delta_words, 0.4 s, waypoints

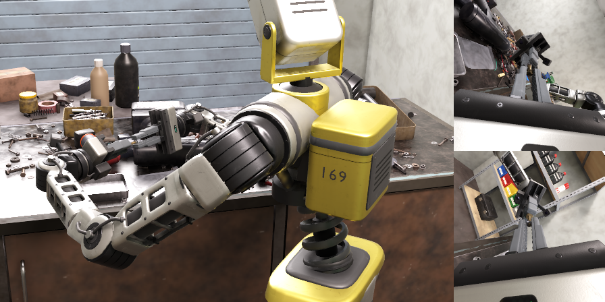R -194 604 1491, -61 0 -79, -20 -97 15, 10. L -225 604 1452, 61 1 79, 49 -79 -37, 12. Camera 1619, 1 39 92, 100 -3 0

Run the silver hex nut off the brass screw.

R right 0 tipaway 0 open 10 L right 0 tipaway 0 close 12
